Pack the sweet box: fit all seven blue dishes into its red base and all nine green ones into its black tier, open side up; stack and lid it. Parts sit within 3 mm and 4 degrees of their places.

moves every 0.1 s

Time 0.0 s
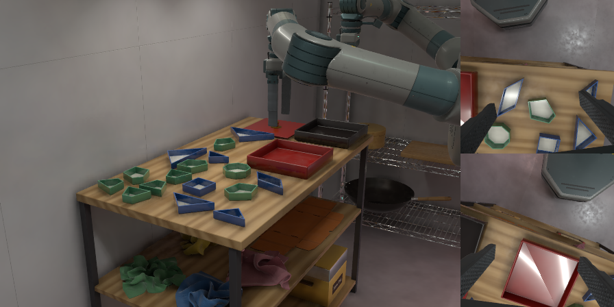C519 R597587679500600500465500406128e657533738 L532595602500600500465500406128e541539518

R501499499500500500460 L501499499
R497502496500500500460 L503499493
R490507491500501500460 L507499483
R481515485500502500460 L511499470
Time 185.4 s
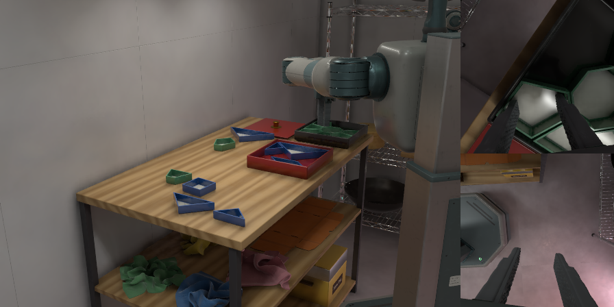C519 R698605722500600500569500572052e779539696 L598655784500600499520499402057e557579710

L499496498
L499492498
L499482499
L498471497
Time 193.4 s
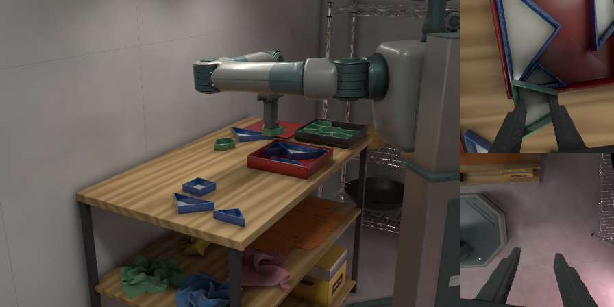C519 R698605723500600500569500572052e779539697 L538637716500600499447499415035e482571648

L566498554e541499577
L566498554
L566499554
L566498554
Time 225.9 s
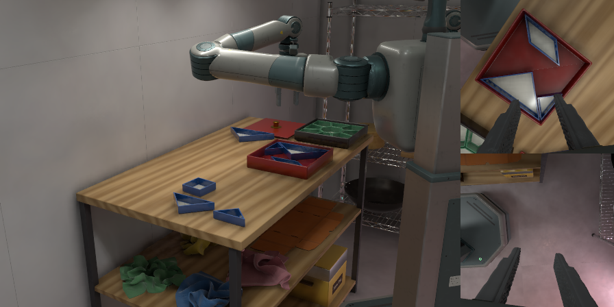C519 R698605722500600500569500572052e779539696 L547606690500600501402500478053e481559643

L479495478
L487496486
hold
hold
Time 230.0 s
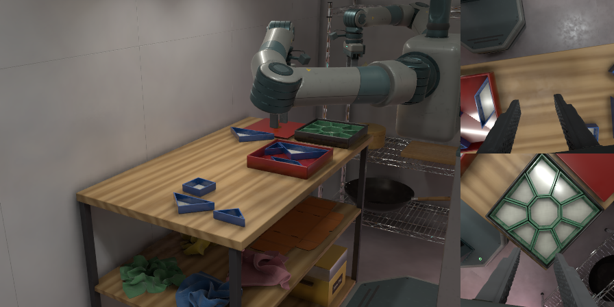C519 R619605759500600500499500600052e695539798 L534605623500600500446500416053e524559542

R480506500500495500500
R469510500500489500500
R464512500500483500500
R465512500500479500500
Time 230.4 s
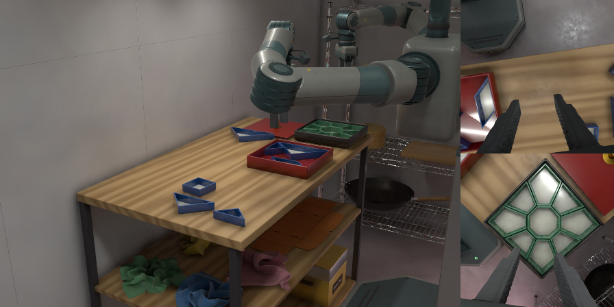C519 R610608759500600500488500599052e686538798 L534605623500600500446500416053e524559542

R467511500500476501500
R470510500500475501500e468500498
R471510500500475501500e470500498
R470510500500475501500
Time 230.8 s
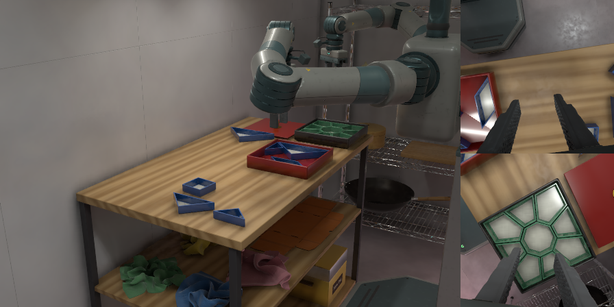C519 R599612759501600500461500592052e675538798 L534605623500600500446500416053e524559542

R470510500500475501500
R470510500500475501500
R471510500501475501500
R470510500501476501500
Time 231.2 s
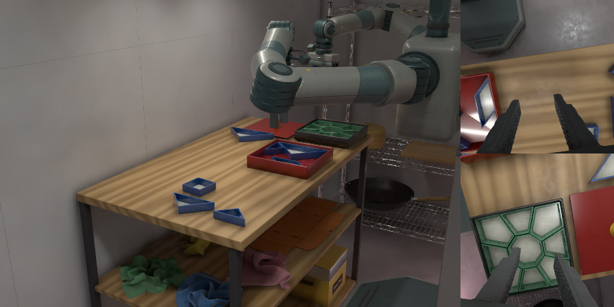C519 R589615760500600500436500577052e665540797 L534605623500600500446500416053e524559542

R470510500500476501500
R470509500500475501500e471505494
R471510500500475501500
R471510500500475501500
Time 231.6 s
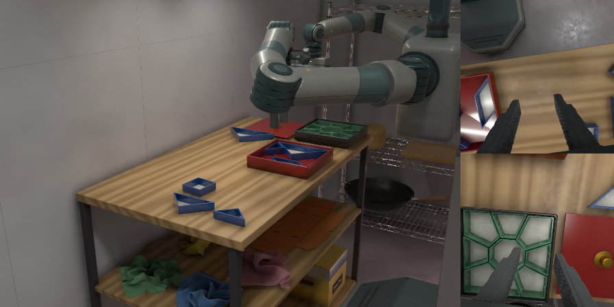C519 R579619760500600500417500556052e656542796 L534605623500600500446500416053e524559542

R471510500500475500500
R470509501500475500500
R471510501501475501500
R471510501501475501500
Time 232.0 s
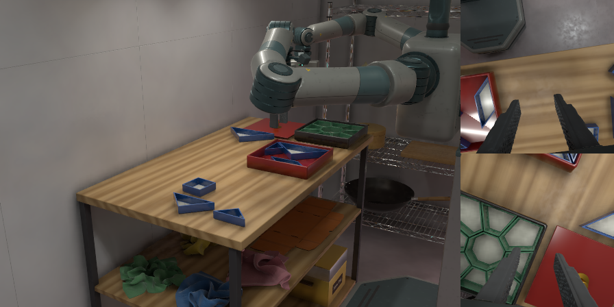C519 R569622760501600500405501530052e647545793 L534605623500600500446500416053e524559542

R471510500500475501500
R470509500500476501500e471508489
R470510500500476501500e473508489
R470510500500475501500e472509488
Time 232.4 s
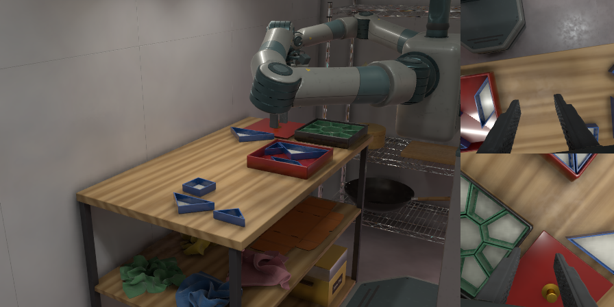C519 R559626760500600500400500502052e638547790 L534605623500600500446500416053e524559542

R471510501500475501500e473510488
R471509501500475501500
R471510501501475501500
R471510501501475501500
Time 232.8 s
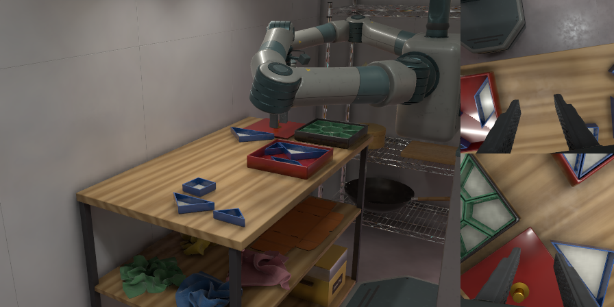C519 R549629761500600500404500473052e629551787 L534605623500600500446500416053e524559542

R470510500501475501500
R470510500500475501500
R470509500500475501500
R471510501500476500500
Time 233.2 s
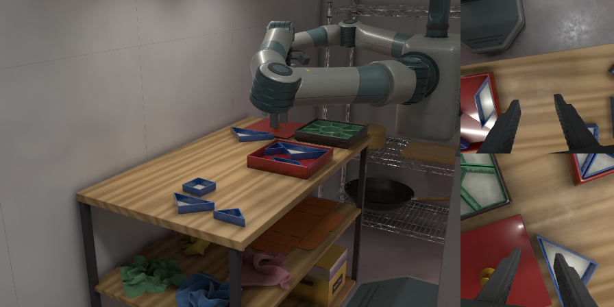C519 R539633761500600500414500450052e621555782 L534605623500600500446500416053e524559542

R471509501501476500500
R470510501501475501500
R469511500500475501500
R465512501500478501500
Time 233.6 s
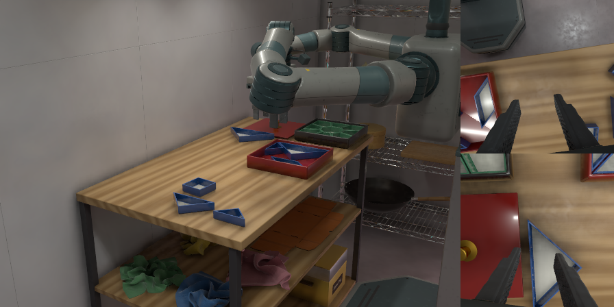C519 R528637761501600500434500425052e612559775 L534605623500600500446500416053e524559542

R463513501500482501500
R465511501501489501500
R472510500501494501500
R483506500
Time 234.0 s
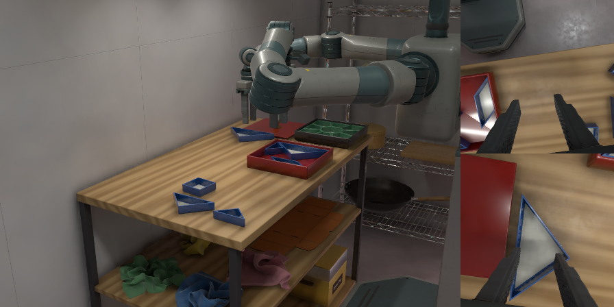C519 R516641762501600500447500415052e601564765 L534605623500600500446500416053e524559542

hold
hold
R501499501
hold
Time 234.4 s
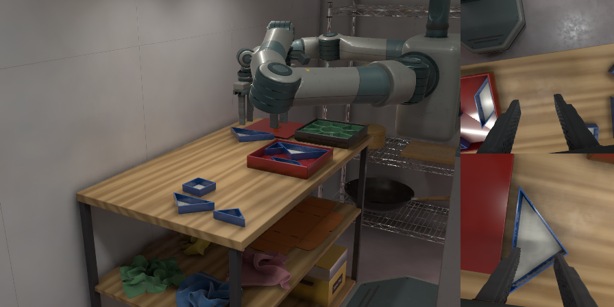C519 R514642762500600500448500415052e599565763 L534605623500600500446500416053e524559542

hold
R501512500
R502524500
R502534500
R502534500
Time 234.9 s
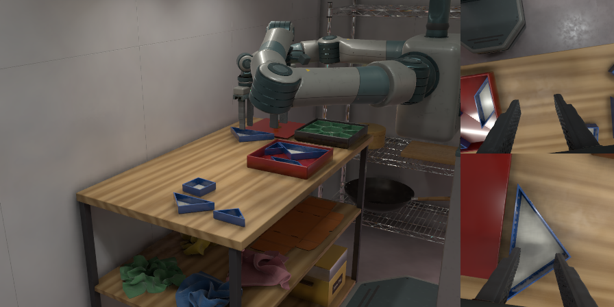C519 R514648762500600500448500415052e599568762 L534605623500600500446500416053e524559542

R501528500
R502520500
R501512500
R502507500500501501523
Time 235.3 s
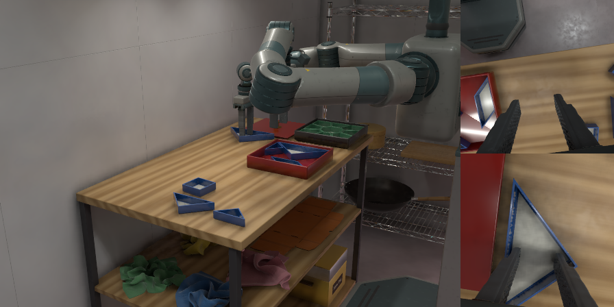C519 R514656762500600500448500415052e598573761 L534605623500600500446500416053e524559542

hold
R502501500
R502500500
R502497500
R502488500
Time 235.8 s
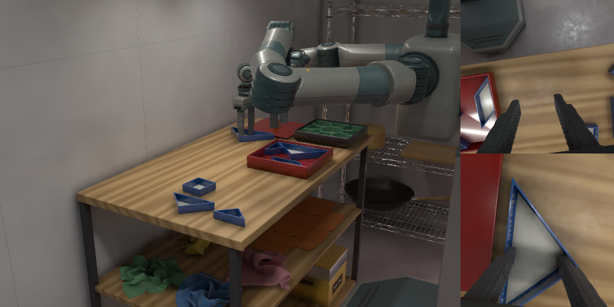C519 R514657762500600500447500415068e598573761 L534605623500600500446500416053e524559542

R502476500
R504461496500501500500
R507453491500504500500
R514457479500510500500e507470509
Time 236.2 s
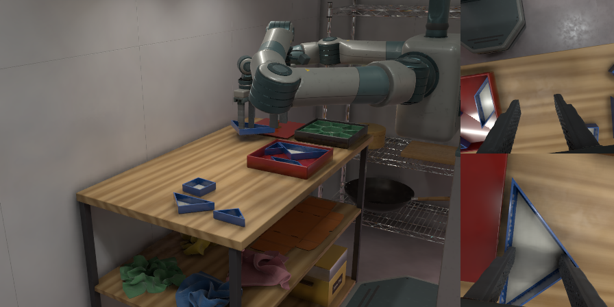C519 R514647761500600500446500416067e600568764 L534605623500600500446500416053e524559542

R521466470499516500500
R525478462499520500500
R526487461499523499500
R526493459499524499500
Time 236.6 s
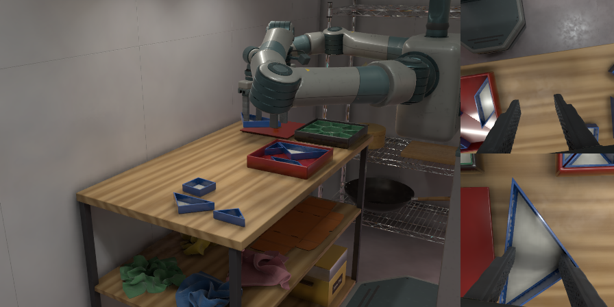C519 R521638750499600500430500429068e604559768 L534605623500600500446500416053e524559542

R526496460499524499500
R527498459500524499500
R527498460500524499500
R526498460499524500500
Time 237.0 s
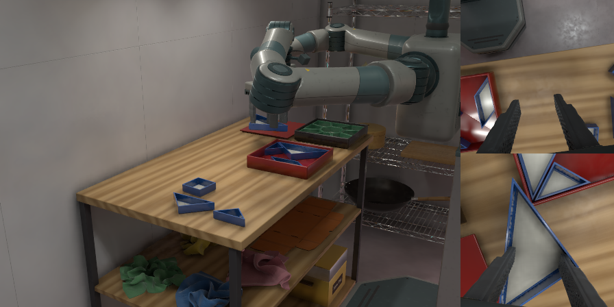C519 R528638738500600501415500448068e606556770 L534605623500600500446500416053e524559542

R526498460499523500500
R526499460499523500500
R526499460499523499500e496491494
R526499460499524499500e495491493
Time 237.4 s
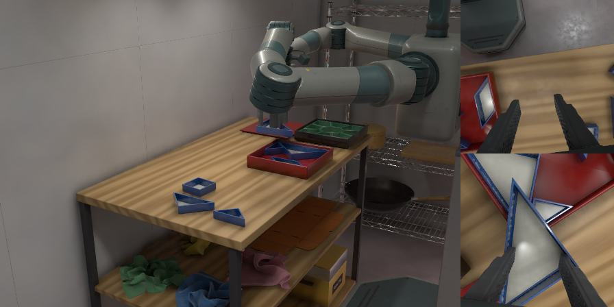C519 R537638723499600500403500476068e607554770 L534605623500600500446500416053e524559542

R526498460500524499500
R527499460500524499500
R526499460500523500500
R526499460499523500500
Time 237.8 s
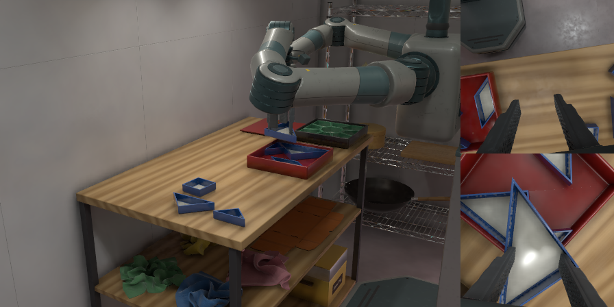C519 R545638709500600501400500504068e605550767 L534605623500600500446500416053e524559542

R526498460499523500500
R526499460499524499500
R526500460500524499500
R526502459500524499500
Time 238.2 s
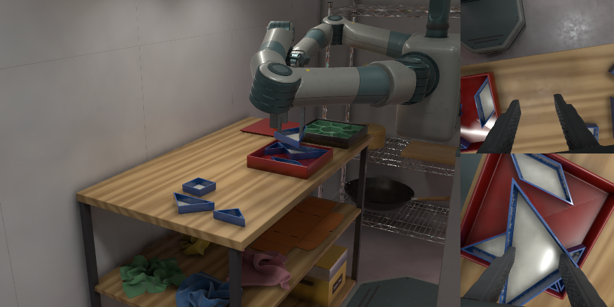C519 R553638696500600500405500531068e601548763 L534605623500600500446500416053e524559542

R527504460500522500500
R526507461500518500500e485498479
R524509465500513500500e485501479
R520511470499508500500e487504482
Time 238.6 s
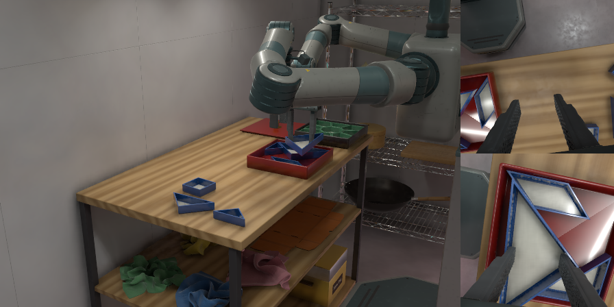C519 R561640683500600501414499551068e596547756 L534605623500600500446500416053e524559542

R515511477
R510508487
hold
hold
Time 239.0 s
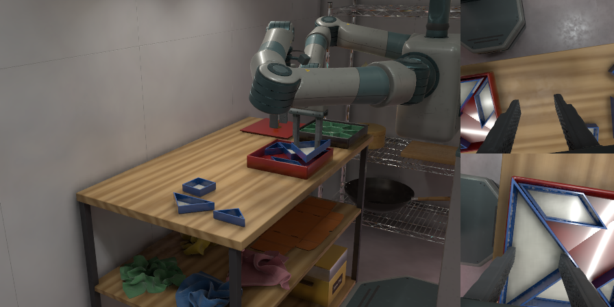C519 R564643677500600500416499554068e593549752 L534605623500600500446500416053e524559542

hold
hold
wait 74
R502501500501501500500
R502503501
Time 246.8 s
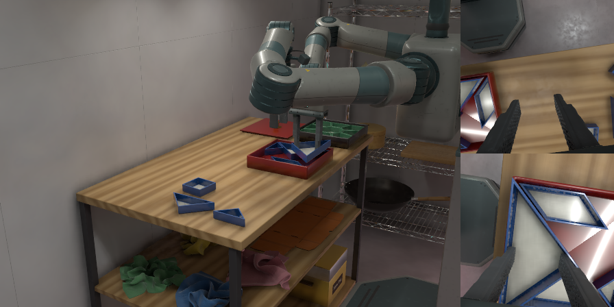C519 R564644677500600500416500554068e593549752 L534605623500600500446500416053e524559542

R502509501
R502515501
R502519500
R501520500
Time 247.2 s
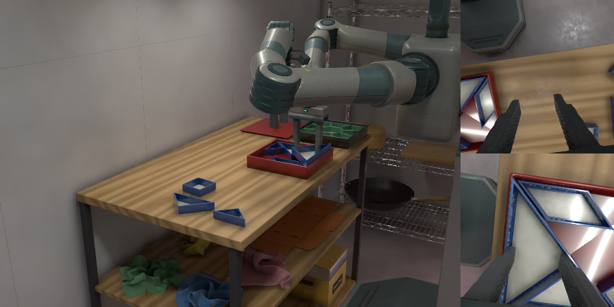C519 R565648677500600501416499554068e592552752 L534605623500600500446500416053e524559542

R501518500
R501514500
R501508500
R502504500
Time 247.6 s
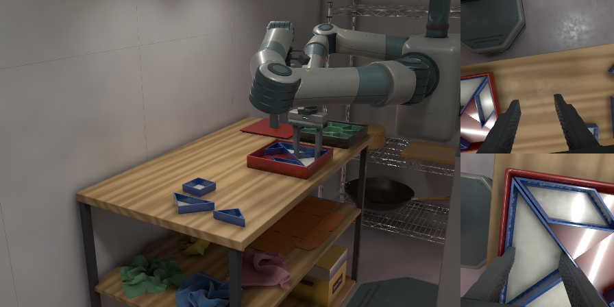C519 R564654677500600501416499554068e592556751 L534605623500600500446500416053e524559542

R502502500
R502501500500500500490
R501500500500500500490
R501499500500500500495 L500500500500500500482
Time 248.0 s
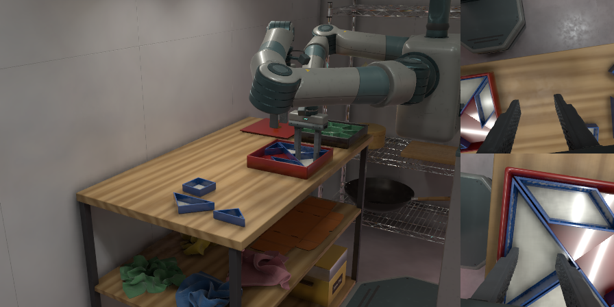C519 R565655677500600501416499554058e591557751 L534605623500600500446500416053e524559542

R501497500 L492504500500498500500
R501493500 L483510500500494500500
R501483501 L475515501500487500500
R501471501 L470517501500481500500
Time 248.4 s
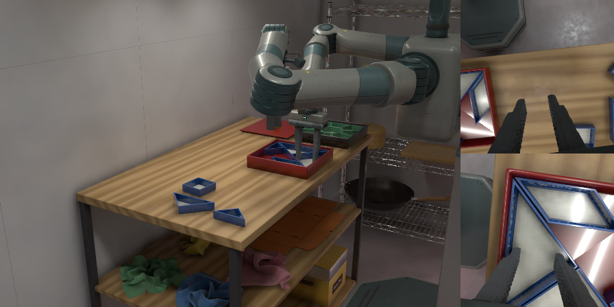C519 R565653677500600501416500554052e592555751 L529608623500600500451500413035e524561541

R502457502 L469517501500477501500
R504446505e511463505 L470517500500476501500
R510441513 L470517500500475501500
R517441524 L470518500500475501500
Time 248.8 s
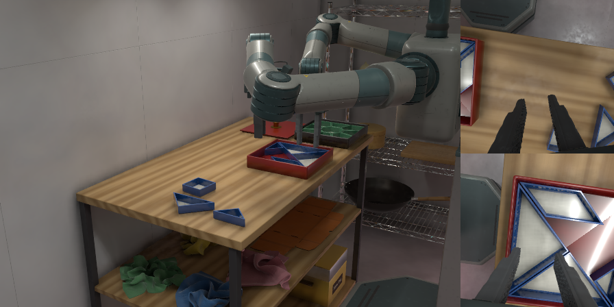C519 R565637678499600501416499554052e595544754 L518614623501600500476500403035e524564541

R525449536 L470517501500475501500
R531458545 L470517501500475501500
R536470552 L470517501500475501500
R538477556e554488548 L470517501500475501500e497504505
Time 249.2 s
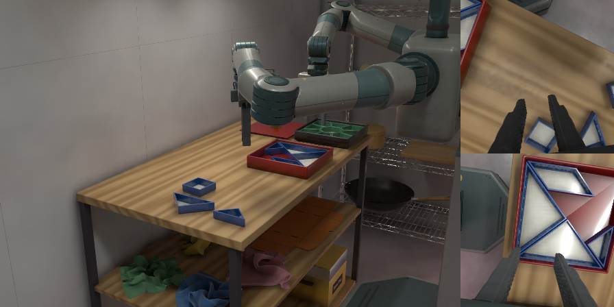C519 R574622692499600500416499554052e609535767 L508620624501600500505500400035e524567542

R540483558e559492548 L470518500500475501500
R540484559e563495546 L470517500500475501500
R540486559e566500543 L470517500500475501500
R540486559e569504540 L470517501500475501500
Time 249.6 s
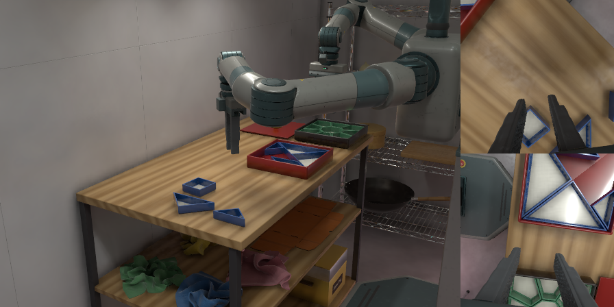C519 R587616711499600500416499554052e630533782 L498626624501600500534500406035e523568543

R540486559e573505537 L469517501500476501500
R540486558e576507533 L469517501500476501500
R540485559e578509528 L470517500500475501500
R539486559e578512523 L470518500500475501500
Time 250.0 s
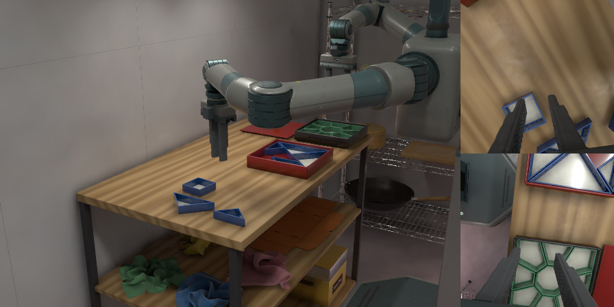C519 R600612730499600500416499554052e656535794 L487633624501600500559500419035e521571547

R538486557500500499500e576515518 L468518500500477501500
R537487555e572516513 L467519500500480501500
R533488549 L469517500500487501500
R529489543 L475514501500493501500
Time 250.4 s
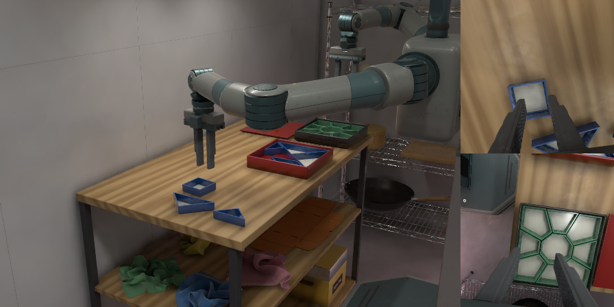C519 R612607748500600499416500554052e682540798 L476639624501600500576499435035e519573551

R524491534 L484509500
R518493527
R512495517
hold
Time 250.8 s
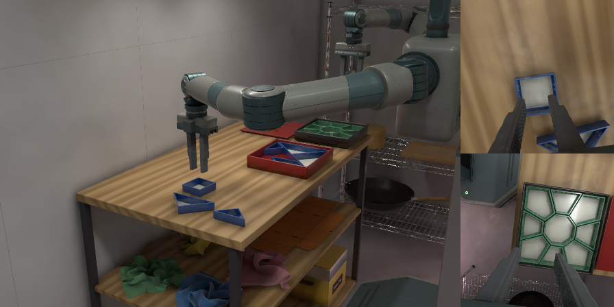C519 R619605758500600500416500554052e694544799 L472641625500600500578500437035e519574553

hold
hold
hold
L501512499
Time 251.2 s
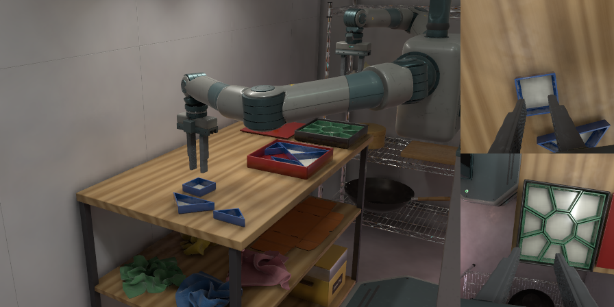C519 R619605759500600500416500554052e694544799 L472642625500600500578500437035e519574553

L501525499
L501535499
L501535499
L501528499
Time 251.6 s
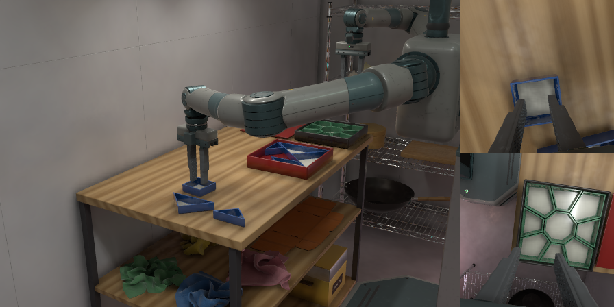C519 R619605759500600500416500554052e694544799 L472652624500600500578500437035e519578554

L501520499
L501512500
L501507500501500501522
L500503500
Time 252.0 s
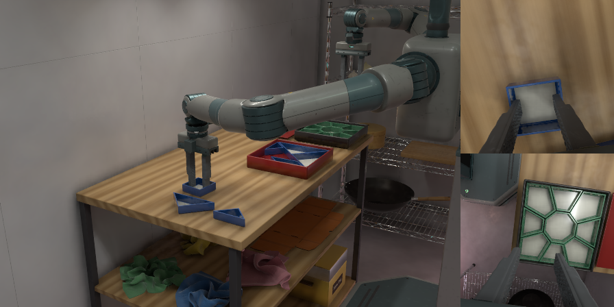C519 R619605759500600500416500554052e694544799 L472657624500600500578500437049e519580554

L500501500
L500501500500500500500
L501498500
L501487499
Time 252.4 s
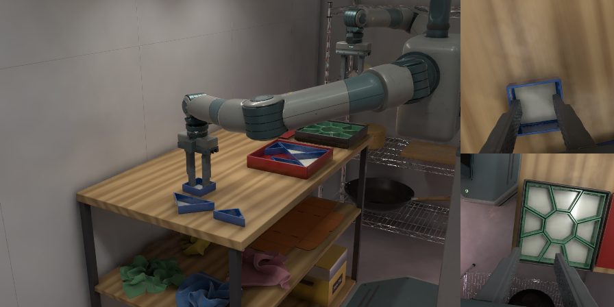C519 R619605759500600500416500554052e694544799 L472657624500600500578500437049e519581554

L501475500
L505459504500499500500
L512452510500496500500
L524456523500491500500
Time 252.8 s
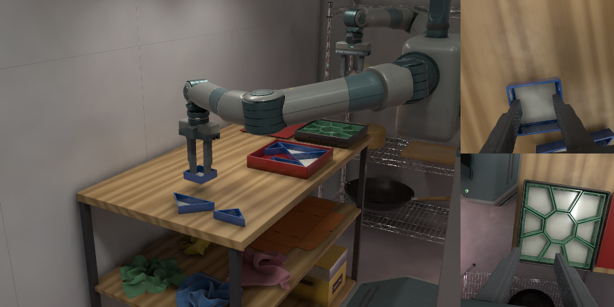C519 R619605759500600500416500554052e694544799 L474645626500600500579500439049e519577553

L535466536500486500500e493487515
L544479545500482500500
L549489549500480500500
L551494550500479500500
